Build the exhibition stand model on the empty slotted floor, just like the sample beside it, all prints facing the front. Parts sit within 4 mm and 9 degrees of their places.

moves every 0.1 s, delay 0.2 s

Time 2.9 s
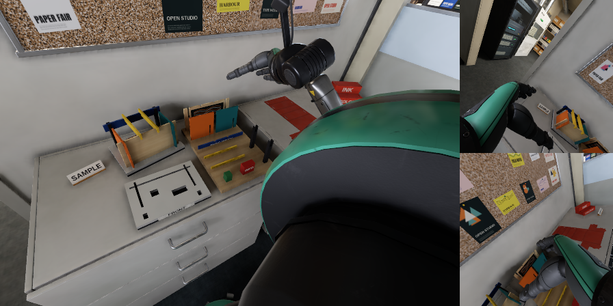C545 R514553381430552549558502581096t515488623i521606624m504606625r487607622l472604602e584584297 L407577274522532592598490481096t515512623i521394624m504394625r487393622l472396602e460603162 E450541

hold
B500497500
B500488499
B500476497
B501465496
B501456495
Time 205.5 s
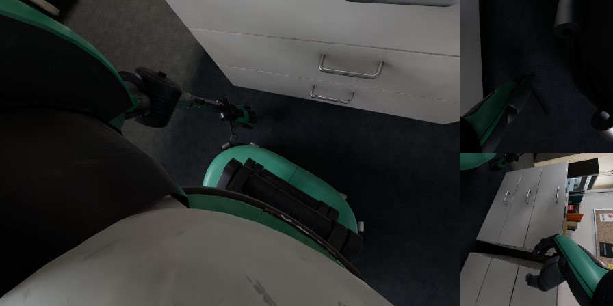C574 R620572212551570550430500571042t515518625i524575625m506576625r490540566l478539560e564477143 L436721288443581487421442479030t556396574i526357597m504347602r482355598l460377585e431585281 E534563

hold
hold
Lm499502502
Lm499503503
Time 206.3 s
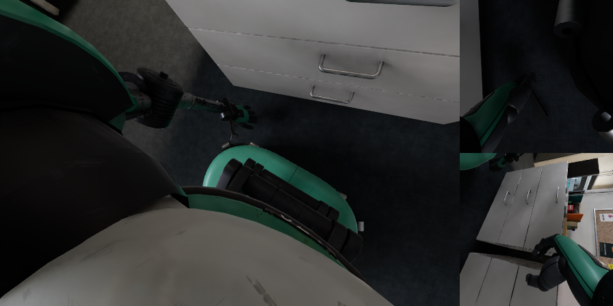C574 R620572212551570550430500571042t515518625i524575625m506576625r490540566l478539560e564477143 L436721288443581487422441479028t556396574i526357597m504349605r482355598l460377585e431586281 E534563

L498497500
L497497499
L497498499m500499500
L496499499
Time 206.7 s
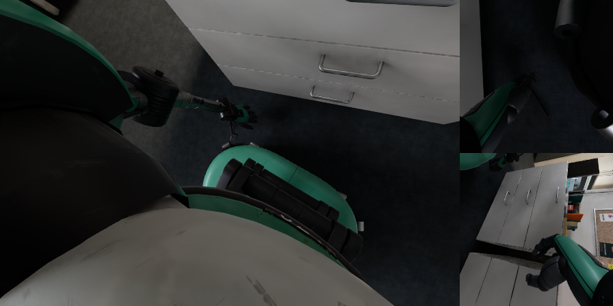C574 R620572212551570550430500571042t515518625i524575625m506576625r490540566l478539560e564477143 L435720288443581487422441479029t556396574i526357597m504347602r482355598l460377585e429585282 E534563

L497500499
L498500499
L500501500
hold
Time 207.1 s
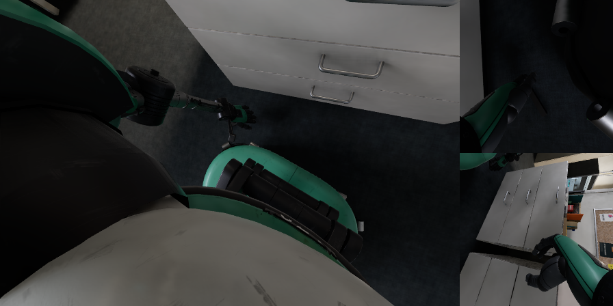C574 R620572212551570550430500571042t515518625i524575625m506576625r490540566l478539560e564477143 L434720288443581487422441479030t556396574i526357597m504346602r482355598l460377585e428585282 E534563

Lm500500499
hold
hold
hold
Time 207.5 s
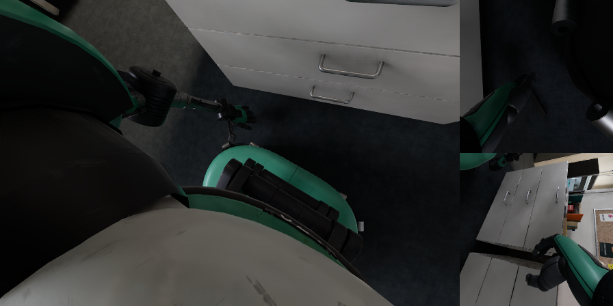C574 R620572212551570550430500571042t515518625i524575625m506576625r490540566l478539560e564477143 L434720288443581487422441479029t556396574i526357597m504347602r482355598l460377585e428585282 E534563

hold
L499500500m500500501
hold
L500501500
hold
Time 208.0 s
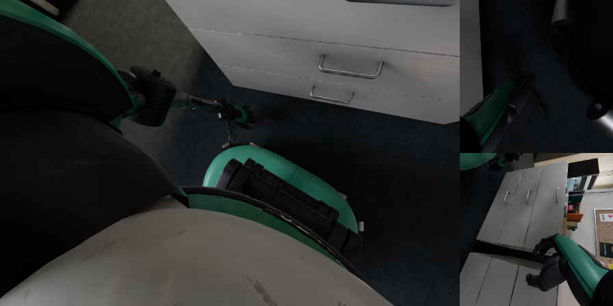C574 R620572212551570550430500571042t515518625i524575625m506576625r490540566l478539560e564477143 L434720288443581487422441479030t556396574i526357597m504346602r482355598l460377585e429585281 E534563

Lm500500499
hold
Lm500500499
hold
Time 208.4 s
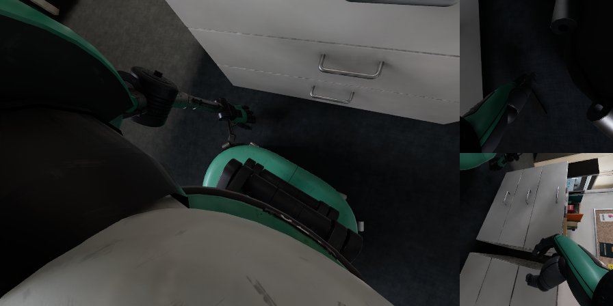C574 R620572212551570550430500571042t515518625i524575625m506576625r490540566l478539560e564477143 L434721288443581487422441479030t556396574i526357597m504347602r482355598l460377585e429585281 E534563

L500501500m500500501
hold
hold
hold
L500500499m500502501
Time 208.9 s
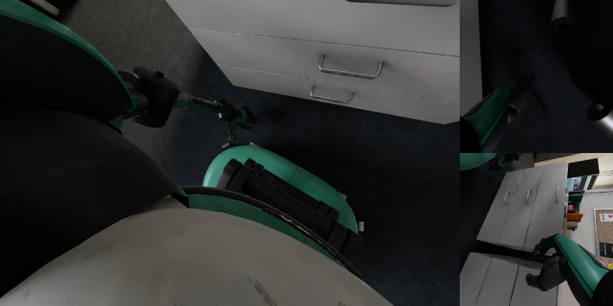C574 R620572212551570550430500571042t515518625i524575625m506576625r490540566l478539560e564477143 L434721288443581487422441479030t556396574i526357597m504346602r482355598l460377585e430585281 E534563

Lm500502501
Lm500501500
L500501500
Lm500499499
Lm500501501
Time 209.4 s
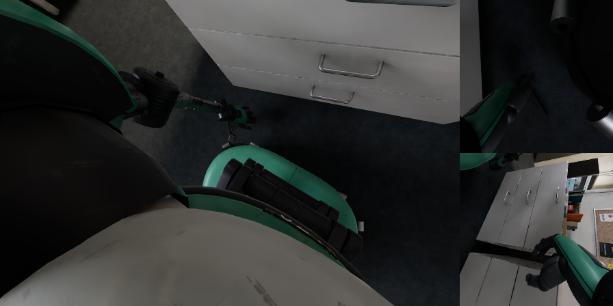C574 R620572212551570550430500571042t515518625i524575625m506576625r490540566l478539560e564477143 L434721288443581487422441479029t556396574i526357597m504348602r482355598l460377585e430585281 E534563

Lm500499500
hold
hold
L500499500
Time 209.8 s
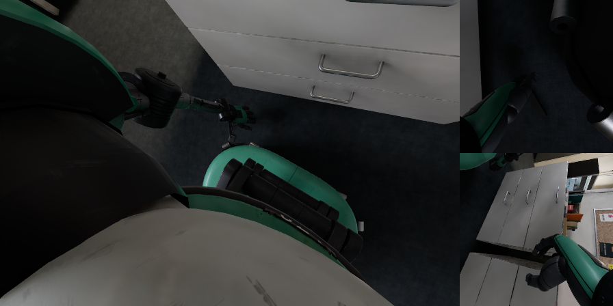C574 R620572212551570550430500571042t515518625i524575625m506576625r490540566l478539560e564477143 L434721288443581487422441479030t556396574i526357597m504347602r482355598l460377585e431586281 E534563

L500497500
L500496500
L500495500
L500495500
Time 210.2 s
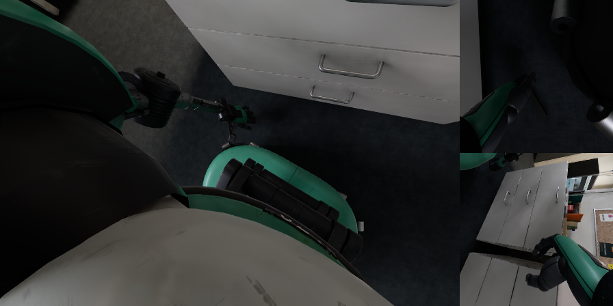C574 R620572212551570550430500571042t515518625i524575625m506576625r490540566l478539560e564477143 L434721288443581487422441479030t556396574i526357597m504346602r482355598l460377585e429585281 E534563

L500495500
L499497500
L496498500
L495499499
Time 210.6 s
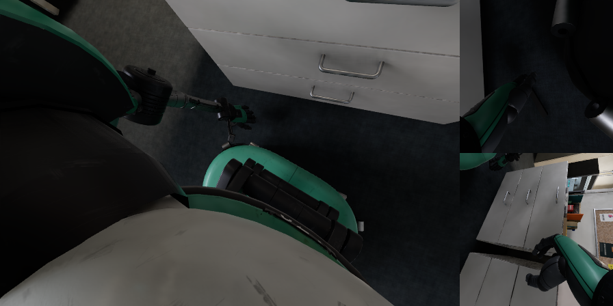C574 R620572212551570550430500571042t515518625i524575625m506576625r490540566l478539560e564477143 L434719288443581487422441479030t556396574i526357597m504346602r482355598l460377585e426584282 E534563

L495500498
L497502499
L498503499
L500502500
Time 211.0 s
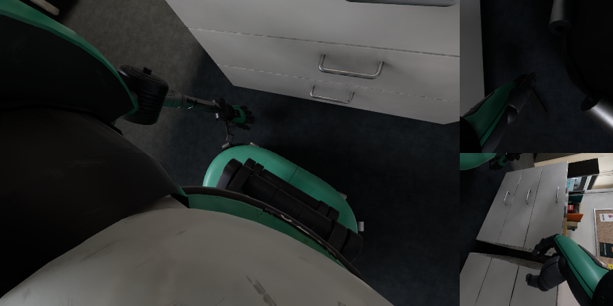C574 R620572212551570550430500571042t515518625i524575625m506576625r490540566l478539560e564477143 L432719288443581487422441479030t556396574i526357597m504346602r482355598l460377585e425584282 E534563

L500502500
hold
hold
hold
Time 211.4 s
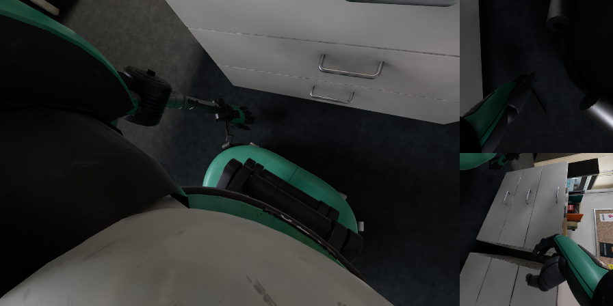C574 R620572212551570550430500571042t515518625i524575625m506576625r490540566l478539560e564477143 L432720288443581487422441479030t556396574i526357597m504346602r482355598l460377585e427584282 E534563

hold
L500500500
hold
hold
L500501500
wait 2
Lm500501500
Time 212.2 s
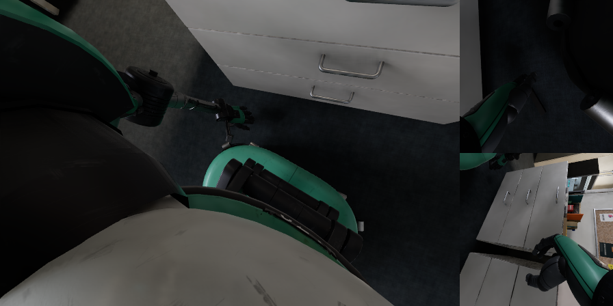C574 R620572212551570550430500571042t515518625i524575625m506576625r490540566l478539560e564477143 L432720288443581487422441479030t556396574i526357597m504346602r482355598l460377585e428585281 E534563

hold
hold
L500501500m500499499
hold
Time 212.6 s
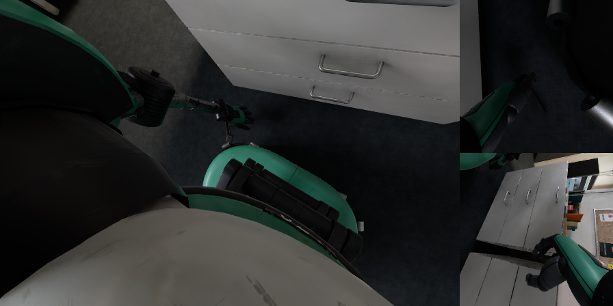C574 R620572212551570550430500571042t515518625i524575625m506576625r490540566l478539560e564477143 L432720288443581487422441479029t556396574i526357597m505347602r482355598l460377585e428585281 E534563

hold
L500500500
hold
hold
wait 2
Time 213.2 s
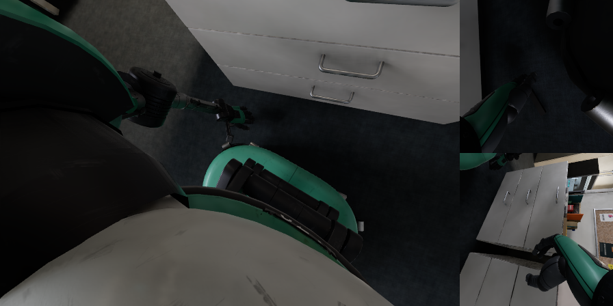C574 R620572212551570550430500571042t515518625i524575625m506576625r490540566l478539560e564477143 L432721288443581487422442479030t556396574i526357597m505347602r482355598l460377585e428585281 E534563

hold
L500500500m500500501
L500501500
hold
Lm499500500
hold
Lm499499499
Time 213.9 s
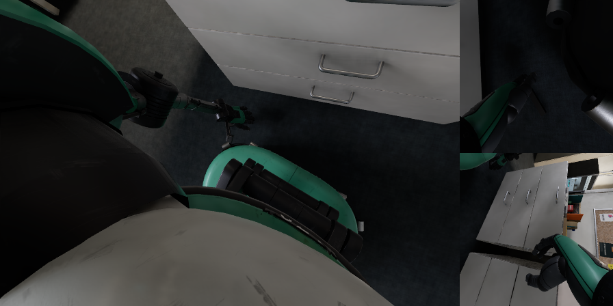C574 R620572212551570550430500571042t515518625i524575625m506576625r490540566l478539560e564477143 L432721288444582487421442479030t556396574i526357597m505347603r482355598l460377585e429585281 E534563

Lm499500499
Lm499499498
Lm499498497
Lm499500499
L501500500
L501501500
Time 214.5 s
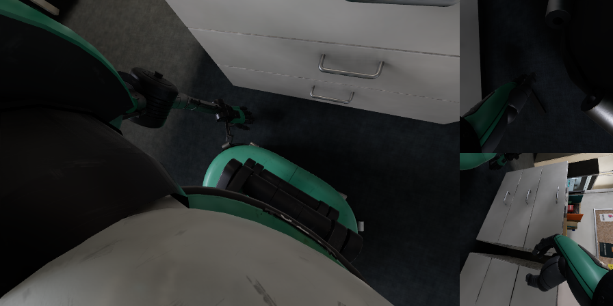C574 R620572212551570550430500571042t515518625i524575625m506576625r490540566l478539560e564477143 L432721288443581487421442479030t556396574i526357597m504346601r482355598l460377585e429585281 E534563

hold
Lm499499499
hold
L500501500
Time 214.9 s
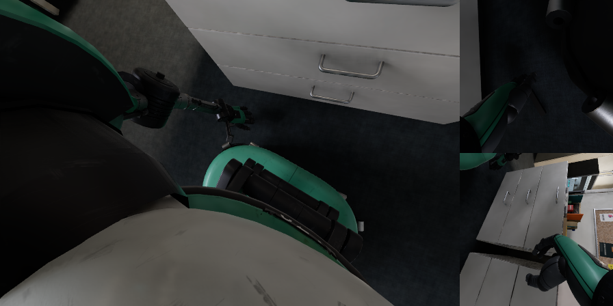C574 R620572212551570550430500571042t515518625i524575625m506576625r490540566l478539560e564477143 L432721288443581487421442479029t556396574i526357597m504347601r482355598l460377585e430585281 E534563

hold
hold
hold
L501500499m498499500
L502500499
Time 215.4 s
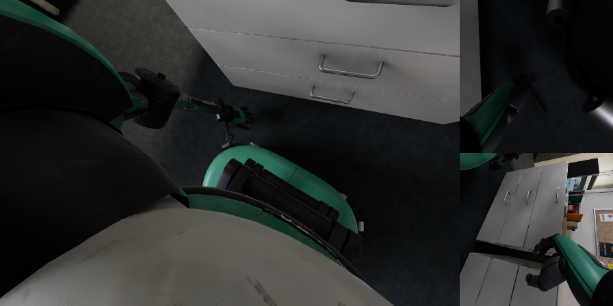C574 R620572212551570550430500571042t515518625i524575625m506576625r490540566l478539560e564477143 L432721288444582487421442479030t556396574i526357597m505347601r482355598l460377585e430585281 E534563

Lm498501502
L502501500m499500500
L502501500
hold
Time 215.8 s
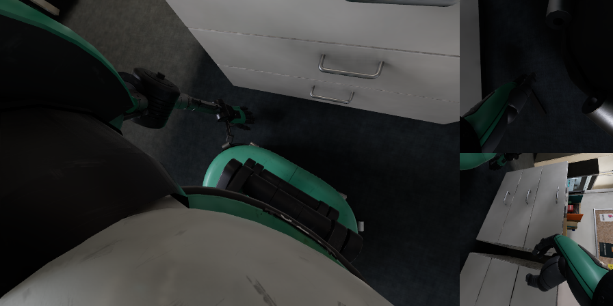C574 R620572212551570550430500571042t515518625i524575625m506576625r490540566l478539560e564477143 L432721288444582487421443479029t556396574i526357597m504347603r482355598l460377585e430585281 E534563

hold
Lm499498498
hold
Lm499498497
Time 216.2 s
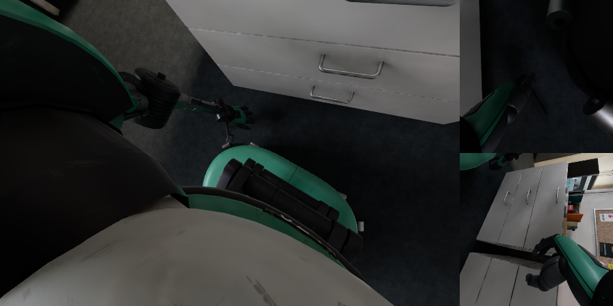C574 R620572212551570550430500571042t515518625i524575625m506576625r490540566l478539560e564477143 L433721288444582488421443479029t556396574i526357597m505348604r482355598l460377585e430585281 E534563

Lm498498497
Lm498498497
L501499500
L501499500
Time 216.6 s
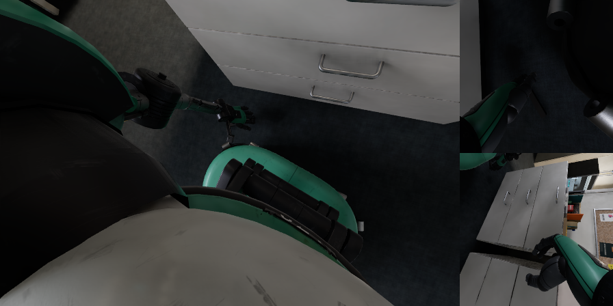C574 R620572212551570550430500571042t515518625i524575625m506576625r490540566l478539560e564477143 L433722288444582487421442479030t556396574i526357597m503345600r482355598l460377585e431586281 E534563

L501499500m500501501
L501499500m501501502
L501499500
Lm501501501
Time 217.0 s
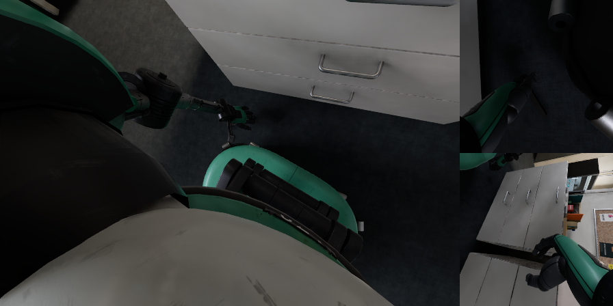C574 R620572212551570550430500571042t515518625i524575625m506576625r490540566l478539560e564477143 L433721288443581487422441479030t556396574i526357597m503346601r482355598l460377585e431586281 E534563

hold
hold
L500497499
L500495499
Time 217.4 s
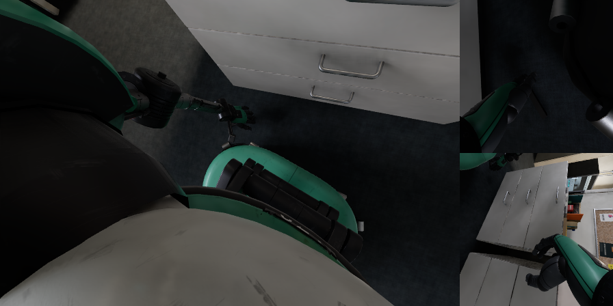C574 R620572212551570550430500571042t515518625i524575625m506576625r490540566l478539560e564477143 L434721288443581487422441479029t556396574i526357597m504347602r482355598l460377585e431585281 E534563

L500490499
L500487500
L501483501
L500482501
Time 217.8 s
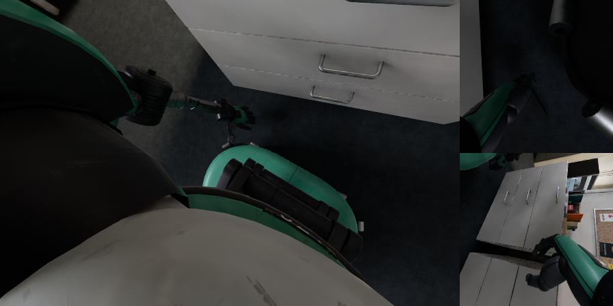C574 R620572212551570550430500571042t515518625i524575625m506576625r490540566l478539560e564477143 L434718288443581487422441479029t556396574i526357597m504347602r482355598l460377585e424583283 E534563

L500483500
L500486500e487490508
L501491500
L500494501
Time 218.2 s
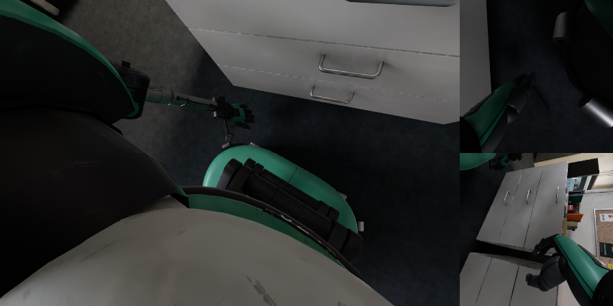C574 R620572212551570550430500571042t515518625i524575625m506576625r490540566l478539560e564477143 L434711288443581487422441479029t556396574i526357597m504347602r482355598l460377585e416578285 E534563

hold
hold
L500500499
hold
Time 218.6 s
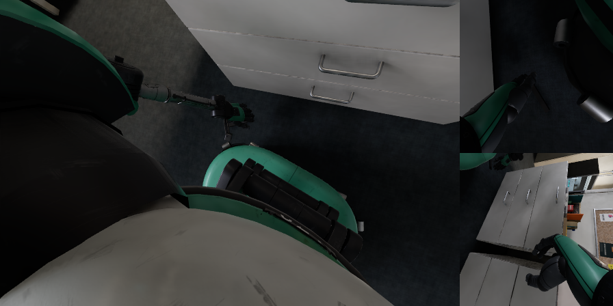C574 R620572212551570550430500571042t515518625i524575625m506576625r490540566l478539560e564477143 L434710288443581487422441479029t556396574i526357597m504347602r482355598l460377585e415577286 E534563

hold
Li501499500
Lt504503502i503499499m501499499
Lt508507506i505498498m501498498r498499499l498500500
Lt507510509i506498497m501497497r496498497l495499498
Lt507510508i505498497m501497497r495498496l492499497
Lt506507505l493499497
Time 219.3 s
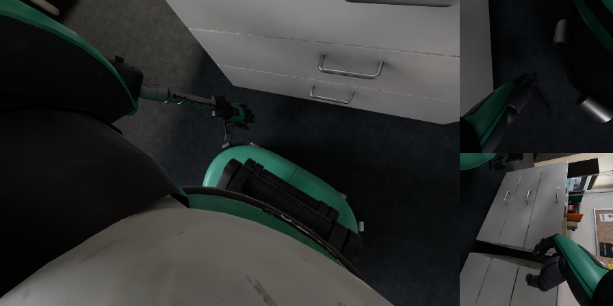C574 R620572212551570550430500571042t515518625i524575625m506576625r490540566l478539560e564477143 L434710288443581487422441479038t562403580i531355594m505344600r481354596l458377584e415577286 E534563

Lt503505503
Lt502503502r499497496
Lt502503501
L501500500500498499500t502502501
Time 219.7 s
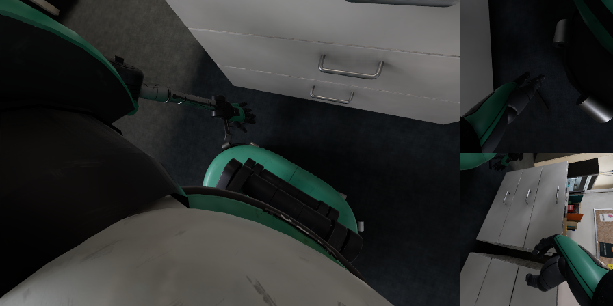C574 R620572212551570550430500571042t515518625i524575625m506576625r490540566l478539560e564477143 L434710288443581487422441479046t567410585i534354593m506343598r477355597l451376581e415577286 E534563

L502500499499494499500
L504499498499490498500
L506499497499485498500
L507500496499482497500
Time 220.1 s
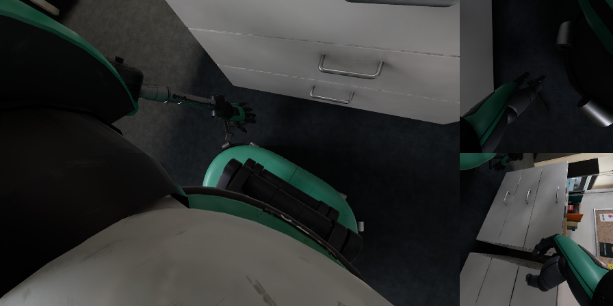C574 R620572212551570550430500571042t515518625i524575625m506576625r490540566l478539560e564477143 L435710287445582482423442474048t569412586i534354593m506343598r477352594l451376581e415577286 E534563

L508500496498481497500
L509500497498481497500
L510499498498480497500
L509500497498480497500
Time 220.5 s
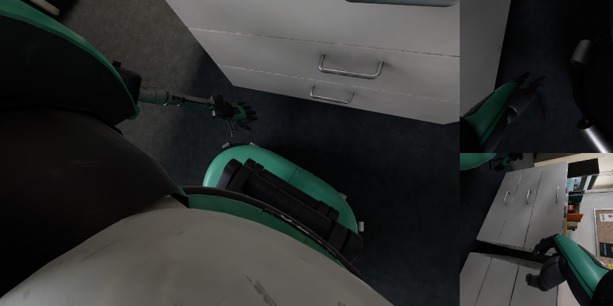C574 R620572212551570550430500571042t515518625i524575625m506576625r490540566l478539560e564477143 L438710285455583468429444456048t569412586i534354593m506343598r477352594l451376581e414578284 E534563

L509500499499480497500
L509500499499480497500
L510499500498480497500
L510499499498481496500
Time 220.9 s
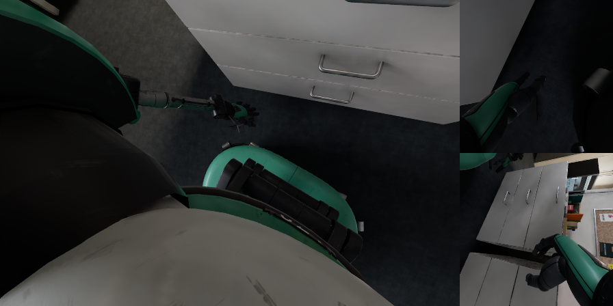C574 R620572212551570550430500571042t515518625i524575625m506576625r490540566l478539560e564477143 L443710284469584455442446439048t569412586i534354593m506343598r477352594l451376581e413579281 E534563

L510500500498481496500
L509500500498480497500
L510499502499480497500
L509499501499480497500
